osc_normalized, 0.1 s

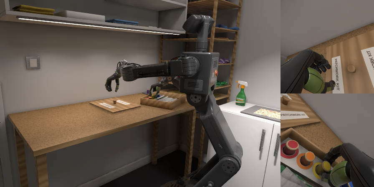R 455 -270 53, 18 0 -98, 98 -1 18, 23, tips 15 29 124, 24 68 125, 6 66 125, -10 42 56, -22 41 51. L 640 57 136, 0 0 -100, -100 -8 0, 31, tips 15 -24 124, 21 -70 125, 4 -70 126, -13 -70 122, -27 -72 109. Base. Camera -270 1279 453, 47 -85 -22, -87 -49 3

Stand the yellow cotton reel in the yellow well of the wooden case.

[0.000, 0.000, 0.000, 0.000, 0.000, 0.000, 0.82, -0.003, -0.015, 0.012, 0.005, 0.010, 0.007, -0.001, 0.007, 0.007, 0.000, 0.000, 0.000, 0.000, 0.000, 0.000, 0.000, 0.000, 0.000, 0.000, 0.000, 0.000, 0.35, 0.000, 0.000, 0.000, 0.000, 0.000, 0.000, 0.000, 0.000, 0.000, 0.000, 0.000, 0.000, 0.000, 0.000, 0.000, 0.000, 0.000, 0.000]
